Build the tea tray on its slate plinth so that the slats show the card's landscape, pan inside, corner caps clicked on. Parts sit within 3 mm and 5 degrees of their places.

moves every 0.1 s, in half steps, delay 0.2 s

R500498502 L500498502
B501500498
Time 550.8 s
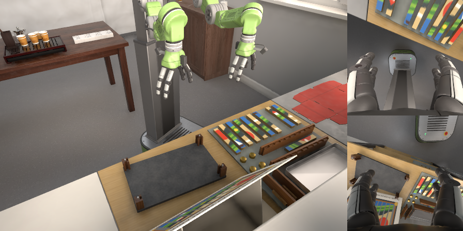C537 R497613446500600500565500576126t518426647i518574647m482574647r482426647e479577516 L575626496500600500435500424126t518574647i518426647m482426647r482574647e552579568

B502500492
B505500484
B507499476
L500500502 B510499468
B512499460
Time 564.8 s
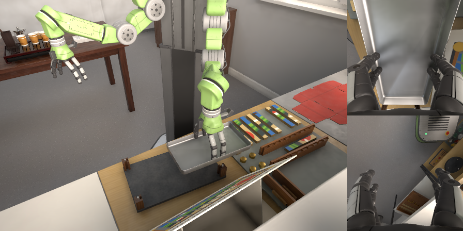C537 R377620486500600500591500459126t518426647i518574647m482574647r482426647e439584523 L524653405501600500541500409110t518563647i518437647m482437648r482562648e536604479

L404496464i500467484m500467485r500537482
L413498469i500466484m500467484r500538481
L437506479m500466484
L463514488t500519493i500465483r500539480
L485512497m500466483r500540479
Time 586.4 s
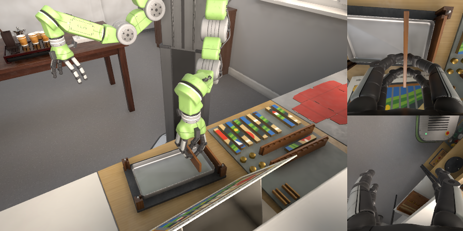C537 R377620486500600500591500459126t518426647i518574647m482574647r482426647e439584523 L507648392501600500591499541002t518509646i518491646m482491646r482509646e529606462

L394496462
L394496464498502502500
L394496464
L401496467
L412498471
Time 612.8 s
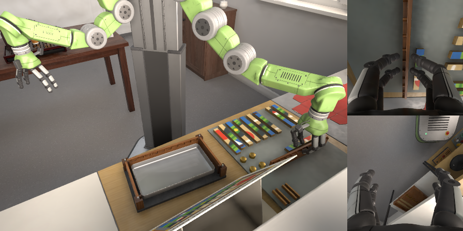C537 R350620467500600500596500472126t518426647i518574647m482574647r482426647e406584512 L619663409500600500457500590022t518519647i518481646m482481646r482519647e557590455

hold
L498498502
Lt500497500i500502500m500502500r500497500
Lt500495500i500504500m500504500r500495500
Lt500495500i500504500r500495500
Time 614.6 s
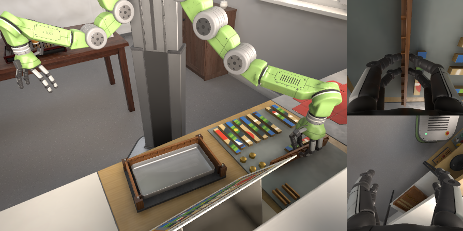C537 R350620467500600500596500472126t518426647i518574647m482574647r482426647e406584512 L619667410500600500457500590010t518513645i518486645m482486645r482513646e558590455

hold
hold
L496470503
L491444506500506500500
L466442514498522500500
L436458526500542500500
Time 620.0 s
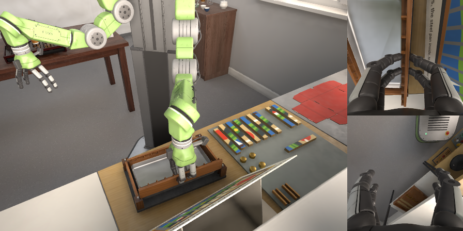C537 R350620467500600500596500472126t518426647i518574647m482574647r482426647e406584512 L501655374499600501539501408010t518513646i518487645m482486645r482513646e506600450

L500516502
L500532502
L500534502
L500528502
L500520502
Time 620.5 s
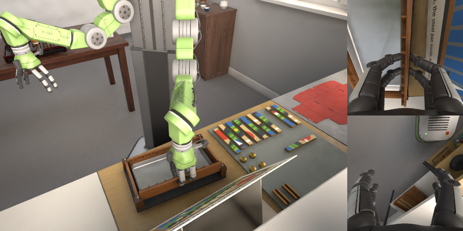C537 R350620467500600500596500472126t518426647i518574647m482574647r482426647e406584512 L501659374499600501539501408010t518513646i518487645m482486645r482513646e506600450

L500514502t500489495i500516493m500516493r500483492
Lt500496499i500506498m500506498r500494498
Lt500501500i500499500m500499500r500501500
L500498502t500501500i500499500m500499500r500501500
Lt500502500i500499500m500498500r500501500
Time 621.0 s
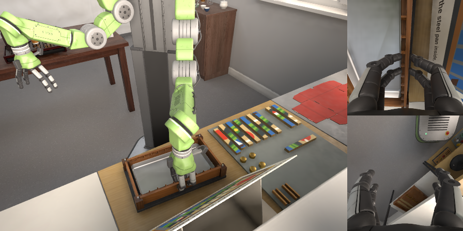C537 R350620467500600500596500472126t518426647i518574647m482574647r482426647e406584512 L501665374499600501539501408011t518513646i518486646m482486645r482513646e506601451

Lt500502500i500498500m500498500r500502500
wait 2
Lt500502500i500499500r500502500
Li500499500m500499500r500502500
Lt500502500i500498500r500502500
Lm500498500r500502500
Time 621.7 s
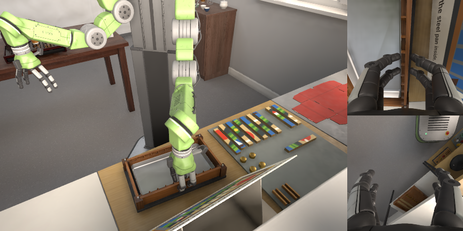C537 R350620467500600500596500472126t518426647i518574647m482574647r482426647e406584512 L501665374499600501539501408020t518518646i518482646m482482646r482518646e506602451

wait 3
L502470502m500500501
L505442505500498500500t500501500i500499500m500499500r500501500
L518438519500490500500m500499500
L535452536500480500500
L557476557502466500500
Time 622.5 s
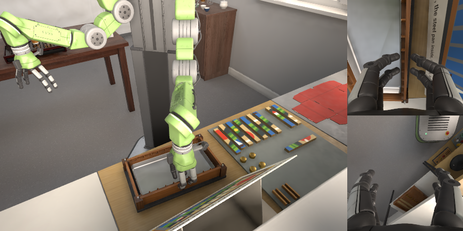C537 R350620467500600500596500472126t518426647i518574647m482574647r482426647e406584512 L501659374499600500540500408023t518519646i518481646m482480646r482520646e506601451

L576498572502458500500
L583510579502454500500
L582512581502454500500
L582512581502454500500
L581512579502454500500
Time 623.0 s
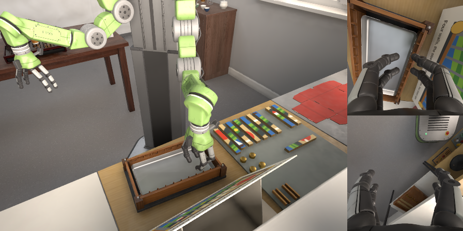C537 R350620467500600500596500472126t518426647i518574647m482574647r482426647e406584512 L517654389499600500565500424024t518520646i518480646m482480646r482520646e511605465

L581512579502454500500
L583510581502454498500
L583510581502452498500
L582512581502452498500
L582512581502454498500
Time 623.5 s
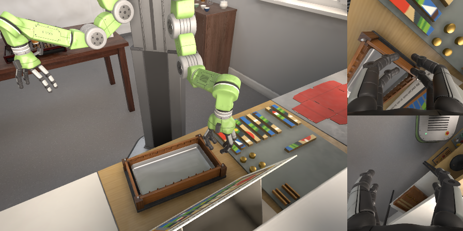C537 R350620467500600500596500472126t518426647i518574647m482574647r482426647e406584512 L539657409499600500591501458024t518520646i518480646m482480646r482520646e513608481

L582510581502454500500
L583510581502454500500
L582512581502454498500
L581512579502454498500
L581510579502454498500
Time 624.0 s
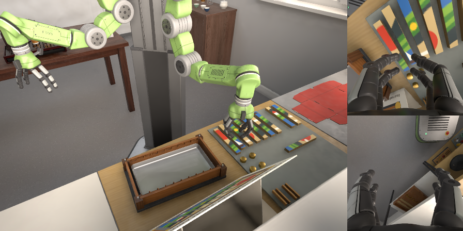C537 R350620467500600500596500472126t518426647i518574647m482574647r482426647e406584512 L561659430499600499600501499024t518520646i518480646m482480646r482520646e512609488

L576510574502456498500
L567514565502462500500
L547522546502474500500
L527528526502484498500
L510520512
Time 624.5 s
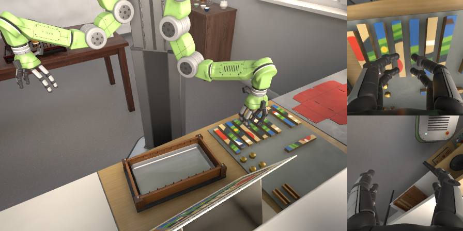C537 R350620467500600500596500472126t518426647i518574647m482574647r482426647e406584512 L581663449499600499593501538024t518520646i518480646m482480646r482520646e515610487

hold
hold
hold
hold
L500512500
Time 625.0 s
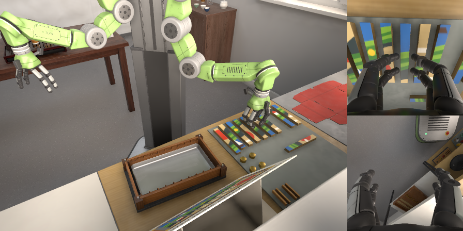C537 R350620467500600500596500472126t518426647i518574647m482574647r482426647e406584512 L585667453500600500590500544024t518520646i518480646m482480646r482520646e516611487

L500522500
L500524500
L500520502
hold
L498502502
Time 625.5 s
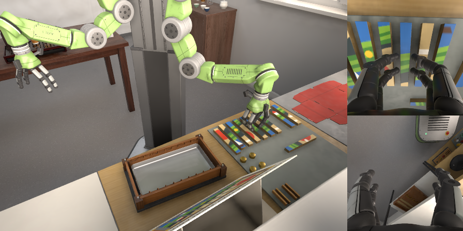C537 R350620467500600500596500472126t518426647i518574647m482574647r482426647e406584512 L585670453500600500590500544024t518520646i518480646m482480646r482520646e516611487

hold
Lt500496500i500504500m500504500r500496500
L500500500
hold
Lt500498499i500503499m500503499r500496499
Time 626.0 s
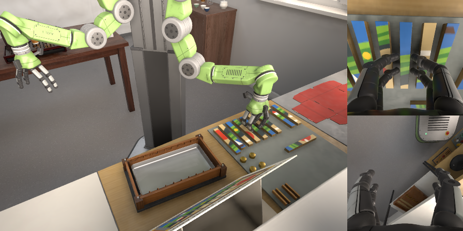C537 R350620467500600500596500472126t518426647i518574647m482574647r482426647e406584512 L584672453500600500590500544023t518519646i518481646m482480646r482520646e516611487

Lt500495498i500508497m500508497r500491497
Lt500492496i500512495m500512495r500488495
Lt500492497m500511496
Li500511496
hold
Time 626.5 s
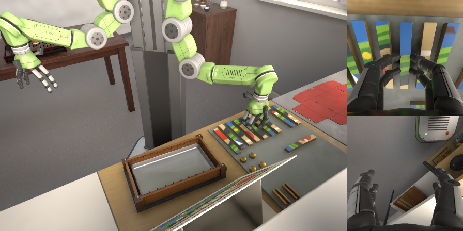C537 R350620467500600500596500472126t518426647i518574647m482574647r482426647e406584512 L585672453500600500590500544017t518516646i518483646m482483646r482516646e516611487

hold
L500470502
L498442502
L496428499
L486432492
L459450477498500502500
L432474459499502504500
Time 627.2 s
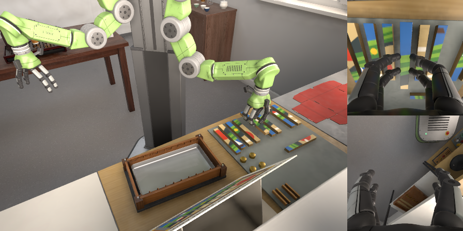C537 R350620467500600500596500472126t518426647i518574647m482574647r482426647e406584512 L584662453501600500590500544017t518516646i518483646m482483646r482516646e516610487

L414488448
L409494445499502504500
L407498446
L407500446497500505500
L407498446497500505500
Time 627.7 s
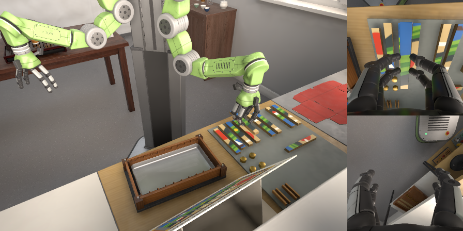C537 R350620467500600500596500472126t518426647i518574647m482574647r482426647e406584512 L566655442499600499590501543017t518516646i518483646m482483646r482516646e510609490

L407498446497502505500
L407498446497502505500
L407498446
L407498446497502507500
L407498444
